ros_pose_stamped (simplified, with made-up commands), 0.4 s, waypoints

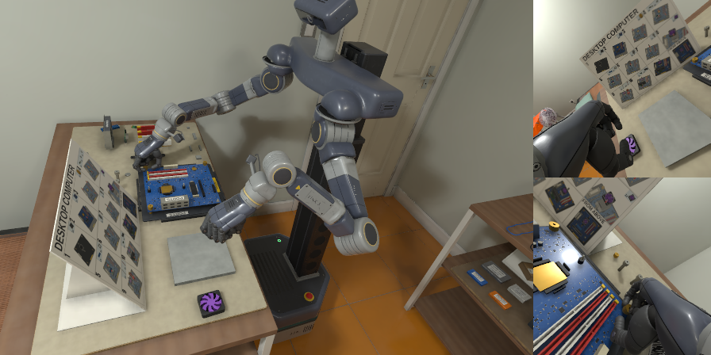R 569 -173 35, 0 0 -100, 97 24 0, 9, tips 19 31 106, 18 65 108, 6 43 74, -10 41 66, -21 39 59. L 433 351 181, 0 0 -100, -100 1 0, 10, tips 18 -29 107, 17 -64 108, 6 -44 74, -10 -40 66, -22 -39 59. Base. Camera 618 902 797, -37 -72 -58, -92 36 14
right_pose: {position: {x: 0.5693, y: -0.1726, z: 0.0351}, orientation: {x: -0.615, y: -0.789, z: -0.001, w: 0.000}}
right_gripper: {position: 0.0086}
right_thumb: {thumb_x: 0.0191, thumb_y: 0.0306, thumb_z: 0.1061}
right_index: {index_x: 0.0181, index_y: 0.0652, index_z: 0.1080}
right_middle: {middle_x: 0.0063, middle_y: 0.0433, middle_z: 0.0743}
right_ring: {ring_x: -0.0100, ring_y: 0.0406, ring_z: 0.0655}
right_little: {little_x: -0.0215, little_y: 0.0387, little_z: 0.0594}
left_pose: {position: {x: 0.4330, y: 0.3514, z: 0.1813}, orientation: {x: -0.704, y: 0.710, z: -0.001, w: 0.001}}
left_gripper: {position: 0.0097}
left_thumb: {thumb_x: 0.0178, thumb_y: -0.0294, thumb_z: 0.1066}
left_index: {index_x: 0.0175, index_y: -0.0644, index_z: 0.1082}
left_middle: {middle_x: 0.0065, middle_y: -0.0438, middle_z: 0.0742}
left_ring: {ring_x: -0.0099, ring_y: -0.0399, ring_z: 0.0659}
left_little: {little_x: -0.0216, little_y: -0.0388, little_z: 0.0593}
base: {forward: 0.0000, left: 0.0000, turn_left: 0.000}

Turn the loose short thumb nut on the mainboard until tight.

right_pose: {position: {x: 0.5930, y: -0.1876, z: 0.0350}, orientation: {x: -0.618, y: -0.786, z: 0.002, w: 0.000}}
right_gripper: {position: 0.0085}
right_thumb: {thumb_x: 0.0177, thumb_y: 0.0300, thumb_z: 0.1063}
right_index: {index_x: 0.0181, index_y: 0.0637, index_z: 0.1077}
right_middle: {middle_x: 0.0063, middle_y: 0.0435, middle_z: 0.0738}
right_ring: {ring_x: -0.0101, ring_y: 0.0407, ring_z: 0.0650}
right_little: {little_x: -0.0212, little_y: 0.0386, little_z: 0.0593}
left_pose: {position: {x: 0.4326, y: 0.3494, z: 0.1823}, orientation: {x: -0.704, y: 0.710, z: 0.000, w: 0.001}}
left_gripper: {position: 0.0099}
left_thumb: {thumb_x: 0.0177, thumb_y: -0.0294, thumb_z: 0.1066}
left_index: {index_x: 0.0173, index_y: -0.0641, index_z: 0.1081}
left_middle: {middle_x: 0.0065, middle_y: -0.0439, middle_z: 0.0745}
left_ring: {ring_x: -0.0100, ring_y: -0.0398, ring_z: 0.0656}
left_little: {little_x: -0.0214, little_y: -0.0388, little_z: 0.0593}
base: {forward: 0.0001, left: -0.0002, turn_left: -0.002}
